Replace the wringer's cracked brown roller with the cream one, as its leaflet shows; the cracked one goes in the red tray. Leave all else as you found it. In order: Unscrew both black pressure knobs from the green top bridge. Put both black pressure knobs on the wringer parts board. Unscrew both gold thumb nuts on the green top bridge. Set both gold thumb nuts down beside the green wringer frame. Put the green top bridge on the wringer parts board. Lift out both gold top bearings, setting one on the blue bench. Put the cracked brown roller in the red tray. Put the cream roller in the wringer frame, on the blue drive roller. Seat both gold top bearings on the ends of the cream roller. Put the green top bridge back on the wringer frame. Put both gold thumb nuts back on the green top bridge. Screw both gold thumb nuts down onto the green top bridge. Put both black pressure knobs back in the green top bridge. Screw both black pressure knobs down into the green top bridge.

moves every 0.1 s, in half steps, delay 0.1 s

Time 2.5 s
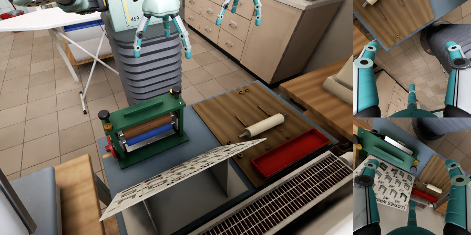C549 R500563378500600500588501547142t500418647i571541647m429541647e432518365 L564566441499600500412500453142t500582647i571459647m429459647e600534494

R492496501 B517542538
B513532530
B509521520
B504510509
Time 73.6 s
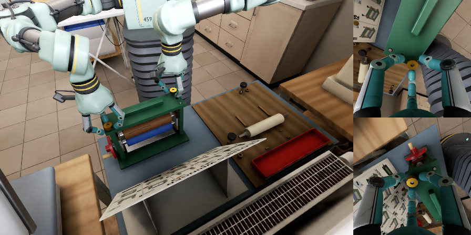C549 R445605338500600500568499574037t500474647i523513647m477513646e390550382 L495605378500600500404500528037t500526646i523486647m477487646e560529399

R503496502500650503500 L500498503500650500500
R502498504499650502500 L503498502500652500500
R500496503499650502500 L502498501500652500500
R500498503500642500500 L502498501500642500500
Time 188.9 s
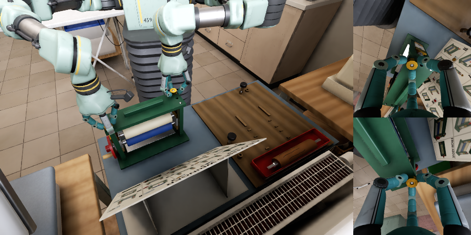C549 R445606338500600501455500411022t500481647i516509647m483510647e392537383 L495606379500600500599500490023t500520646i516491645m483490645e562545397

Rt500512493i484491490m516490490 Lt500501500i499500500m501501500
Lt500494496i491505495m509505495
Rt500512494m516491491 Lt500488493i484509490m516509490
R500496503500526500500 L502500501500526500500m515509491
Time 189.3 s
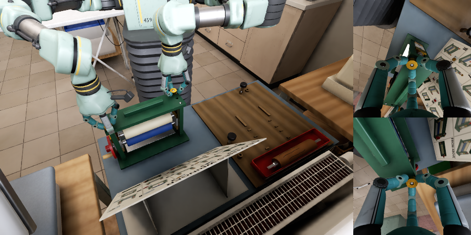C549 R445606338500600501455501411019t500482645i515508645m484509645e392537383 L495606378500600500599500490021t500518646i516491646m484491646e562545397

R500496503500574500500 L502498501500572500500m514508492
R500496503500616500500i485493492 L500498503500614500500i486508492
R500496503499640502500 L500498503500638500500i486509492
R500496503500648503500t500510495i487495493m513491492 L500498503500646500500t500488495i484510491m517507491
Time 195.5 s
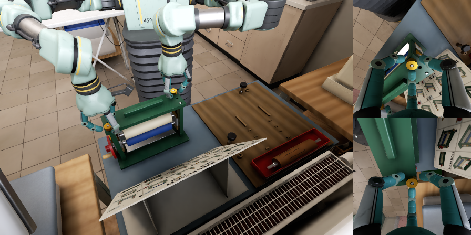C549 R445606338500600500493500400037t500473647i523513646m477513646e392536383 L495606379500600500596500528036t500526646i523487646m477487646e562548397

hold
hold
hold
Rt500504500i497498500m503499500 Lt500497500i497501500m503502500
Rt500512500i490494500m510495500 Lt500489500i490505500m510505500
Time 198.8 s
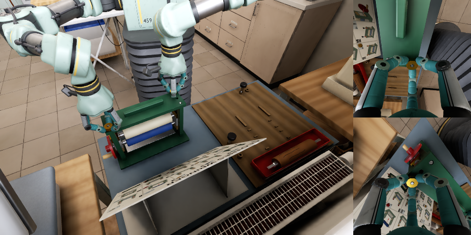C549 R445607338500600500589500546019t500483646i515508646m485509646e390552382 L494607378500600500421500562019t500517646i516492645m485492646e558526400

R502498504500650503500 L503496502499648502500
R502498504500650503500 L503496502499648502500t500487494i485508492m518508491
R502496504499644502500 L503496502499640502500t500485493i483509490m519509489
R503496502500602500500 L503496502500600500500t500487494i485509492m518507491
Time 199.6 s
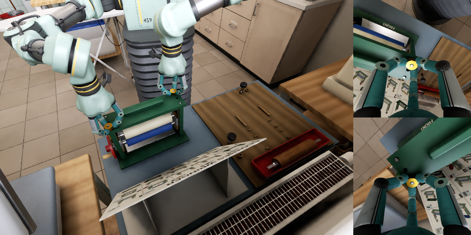C549 R445607338500600500580500440019t500482646i515508646m485509646e391559382 L495607379500600500519500598019t500517646i514488646m484495645e557524400

Rt500516492 Li486517490
R502498504500514500500 Lm522501489
R502498504500542500500 Li487518489
R502498504500568500500
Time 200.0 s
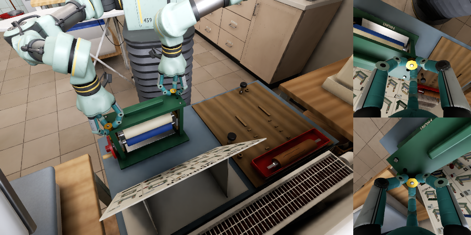C549 R445607338500600500574500433019t500483646i515508646m485509646e391559382 L495607379500600500519500598018t500517646i514489646m484495645e557524400

R502496504500582500500
R502496504500570500500 L500496503t499486493m522500490
R503498502500544500500
R502498501500520500500 Lt499486493i487518489m523499489
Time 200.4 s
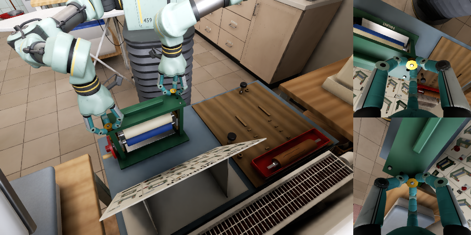C549 R445607338500600500542500409019t500483646i516506645m486511646e392562382 L495607379500600500518500598018t500517646i515489646m485494645e557524400

Ri480493489m516486489
R500496503
Ri479495489m515485489 Lt499486493i486519489
Rt500512494i485495492m512489492
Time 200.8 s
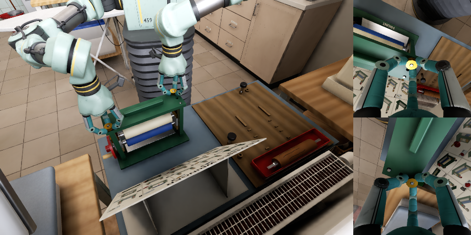C549 R445607338500600500540500408019t500483646i516506645m486511646e392562382 L495607378500600500518500598018t500517646i516490646m485493645e557524400

R500496503500496500500t500504498i494498498m504496498
R500496503500486500500t500499500i501500500m499500500
R500498503500446500500t500498500i502501500m499501500
R500498503498402499500t500497500i503502500m498501500 Lt499486493m522499490
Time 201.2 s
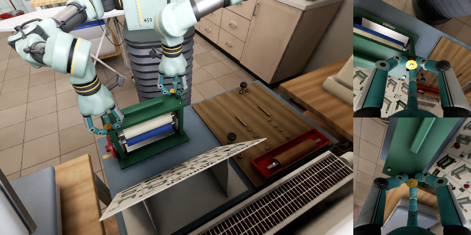C549 R445607338500600501549500413023t500480647i517507646m484512646e392561382 L495607378500600500518500598018t500517646i516490646m486493645e558524400

R500498503498372499500t500496500i504502500m497502500
R500498503498358499500t500494500i505504500m494503500
R500496503498356499500i504504500m495501500e502474497 Lt499486493i486520489
R500496503500354500500i502504501
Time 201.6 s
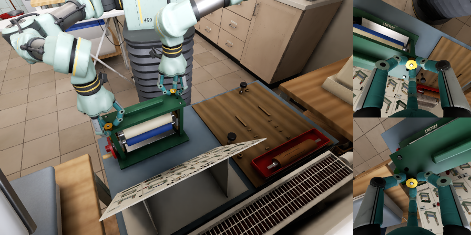C549 R445607338500600500596500473034t500475646i522510646m479514646e390556382 L495607378500600500518500598019t500517646i516491646m486493645e558524400

R500496503500354500500
R500496500498354499500
R500498503500354497500i500501500 Lt499486493i484518488m521499490
R499498502500362497500
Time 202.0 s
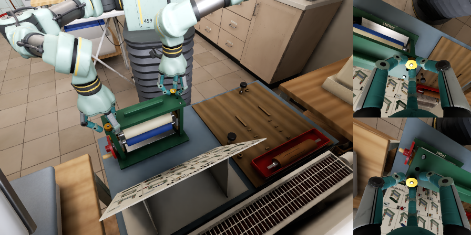C549 R445607338500600500584500555037t500474646i523513647m478514646e390552382 L495607378500600500518500598019t500517646i517492646m486492645e558524401

R500496503500402500500
R499496502500448500500
R500496503
hold
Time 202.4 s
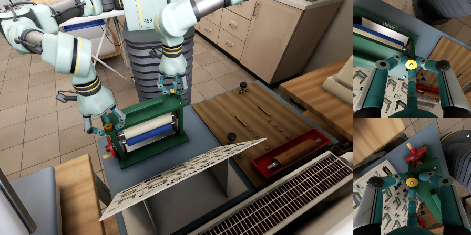C549 R445607338500600501553500585037t500474646i523513647m478514646e390549382 L495607378500600500518500598019t500517646i517492646m486492645e558524401

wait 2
Rt500508500i493496500m506496500
Rt500502499i498499499m502498499
Rt500507498i491495497m508494497
Rt500504500i496498500m503498500
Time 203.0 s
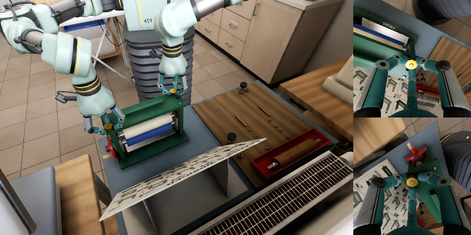C549 R445607338500600501553500585029t500478646i519511646m481511646e390549382 L495607378500600500518500598019t500517646i517492646m486492645e558524401

Rt500503501i498499501
Rt500498501i501500501m498502502 Li483518487
Rt500504497i493495496m506497497
Rt500511495i486491492m514492493
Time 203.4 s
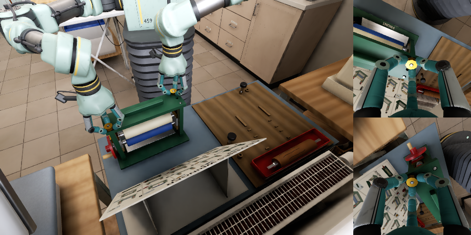C549 R445606338500600501553499585023t500480646i517510646m484510646e390549382 L495607378500600500518500598019t500517646i517492646m486492645e558524401

Rt500510496i487492493m512493494
Rm510494495
R500496503500514500500 Li483517488m520499491
R500498503500542500500
R500498503500568500500
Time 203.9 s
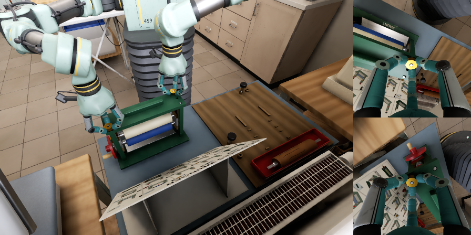C549 R445607338500600501556500583020t500482646i516509645m486509645e390549382 L495607378500600500518500598019t500517646i517492646m486492645e558524401

R500498503500584500500
R499498504500572500500i486495493m508491494
R499496504500546500500t500511495i484495492m509489493
Rt500513494i481494491m511488492
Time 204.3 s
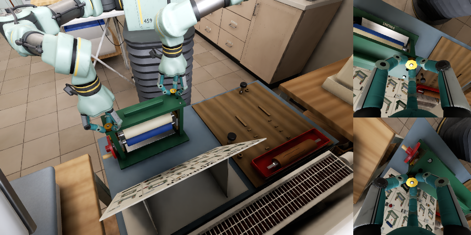C549 R446607338500600500585500552020t500481646i517507645m488511645e390552382 L495607378500600500518500598019t500517646i517492646m486492645e558524401

Rt500513493i480494490m511487492 Li482517487
hold
Rm511486492
R499496504 L499496502500506500500
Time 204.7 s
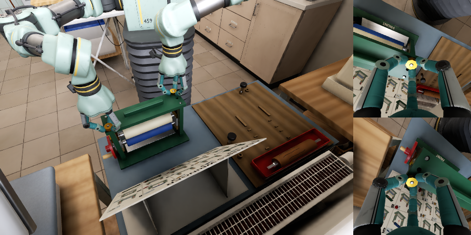C549 R445607338500600500588500548019t500482645i516507645m488511645e390552382 L495607378500600500518500598019t500517646i517492646m486492645e558524401

L499496502500528500500
Ri480495490m510485492 L498496503498554499500
L498496503498574499500
L498496503500578500500
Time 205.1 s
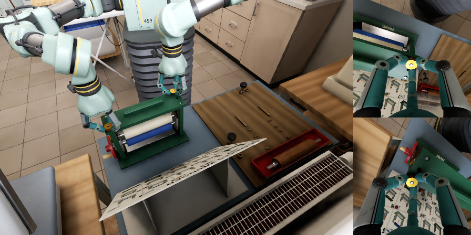C549 R445607338500600500588500548019t500482645i516507645m487510645e390552382 L495607378500600500536500593019t500517646i516491646m486492645e557523401

L498496503500558500500
L499496504500534500500
Ri480496490m510484491
Lt500487493i486521487m522496491
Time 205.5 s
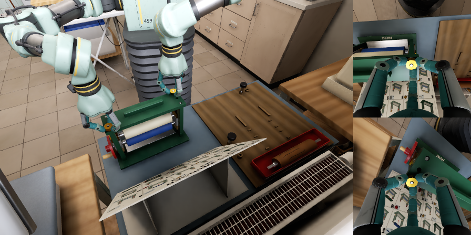C549 R445607338500600500588500548019t500482645i516507645m487510645e390552382 L495607378500600500562500579018t500516645i515488646m485494645e557523401

hold
hold
R499496504500498500500t500507497i490498496m506493496 L498496503500498500500t500494497i491509495m511500496
R500496503500494500500t500499500i500499500m501500500 L498496503500494500500t500500501i500500501m501500500
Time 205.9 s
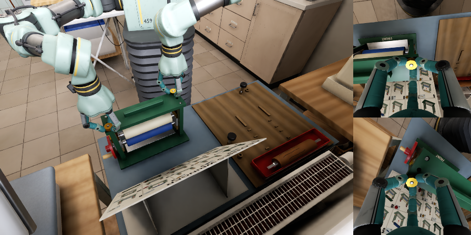C549 R445607338500600500588499548019t500482645i516508645m487510645e390552382 L495607378500600500562500578019t500516645i515488646m484495646e557523401

Rt500498500i501501500m499501500 Lt500501500i502500500m499499500
Rt500497500i502502500m498501500 L500498503t500502500i503499500m499497500
R499496502t500497500i503502500m497501500 L500496503t500503499i504499499m498497499
R499490502t500492500i507505500m491504500 L502492501t500508500i507497500m494493500
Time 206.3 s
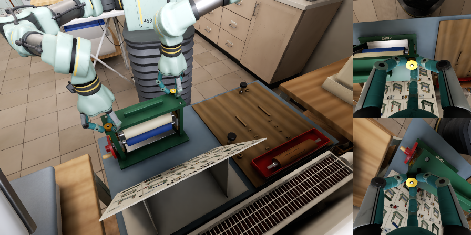C549 R445607338500600501586499550026t500478645i518509646m484512645e390551382 L495606379500600500560500580025t500519646i517487646m481494646e557523401

R500472503t500489501i510507501m488505501 L502472501t500514500i511496500m488489500
R506454502499496502500i509506501m489504501 L503452502500494500500t500512501i510497501m490491501
R530450501499482502500t500495501 L511438506500460500500m494495501
R562460498500464500500i503502500 L524442508500420500500
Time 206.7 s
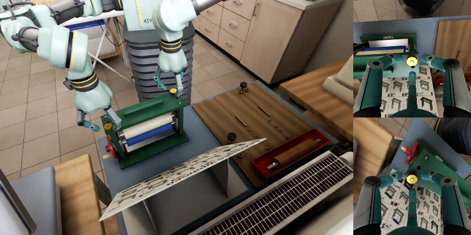C549 R446601337500600500585500553049t500467646i528516646m473516646e391548382 L495600378500600500555500583050t500533646i528483647m471484646e557519402

R605488493500446500500t500499500 L549474515500390500500
R635512489500438500500t500499500m499501500 L571510520500376500500
R654530488500432500500 L589542526500372500500i501500500
R657540488498432499500 L598558528500368500500
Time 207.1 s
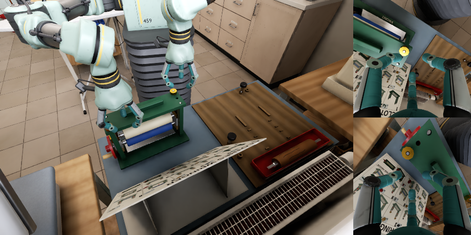C549 R466602335500600501563499578051t500466647i529517646m471517646e410546377 L505599381500600500491500600051t500534647i529483647m470483647e567519406

R639558491498430499500 L599564529500366500500
R611576495498432499500 L598566531500364500500
R570580498498442499500 L598566531500364500500
R533570500498458499500 L598566531500364500500
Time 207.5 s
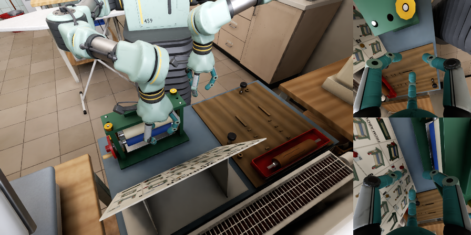C549 R487613334499600501527499596052t500466647i529517646m471517646e431552377 L522611386499600500423499563052t500534647i529483647m470483647e583529412

R510544500498476499500 L598566531500364500500
L596566529500366497500
R498504503 L596566529501366498500
L592566528501368498500
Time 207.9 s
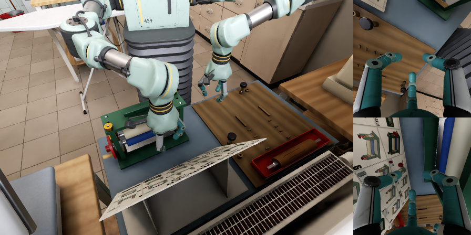C549 R489619334499600501517499599052t500466647i529517646m471517646e433555377 L539623390500600500401500489052t500534647i529483647m470483647e597540422

R498498503 L573564524500384500500
L546556516498406499500e528546529
Re504512501 L522538507498440499500
hold
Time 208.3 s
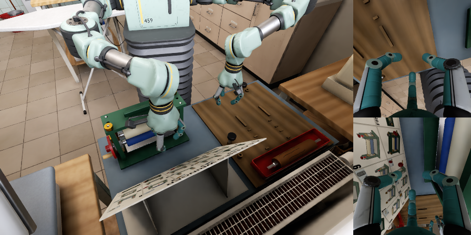C549 R489619334499600500517500599052t500466647i529517646m471517646e433555377 L549633393499600500423499436052t500534647i529483647m470483647e604548430

hold
hold
hold
hold
hold
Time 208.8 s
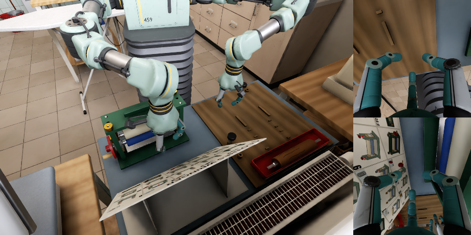C549 R489619334500600500517500599052t500466647i529517646m471517646e433556377 L550634393500600500426500432052t500534647i529483647m470483647e604549430

R496496502 L496496502
R493496502 L494496501
hold
L496496502
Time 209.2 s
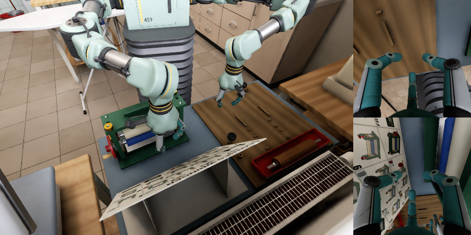C549 R488619334500600500517500599052t500466647i529517646m471517646e432555377 L549634393500600500426500432052t500534647i529483647m470483647e604549430

R498498503
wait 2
B500500503
B500500514
B500500530
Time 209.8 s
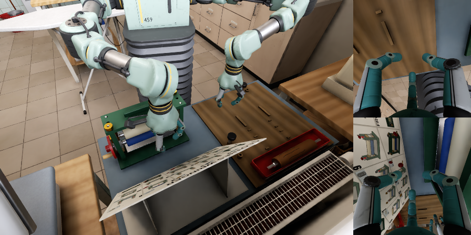C549 R489619334500600501517500599052t500466647i529517646m471517646e434555376 L550634394500600500427500432052t500534647i529483647m470483647e605549432

B500500546
B500500558
B500500566
B500500570
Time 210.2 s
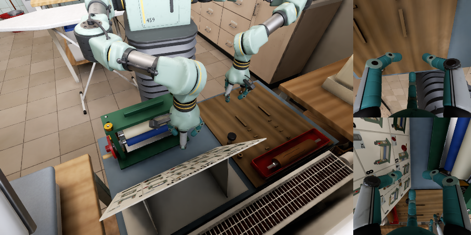C549 R511619337500600501502499600052t500466647i529517646m471517646e452555371 L562634405500600500437500422052t500534647i529483647m470483647e612549453

B500500571
B500500567
B500500559
B500500548
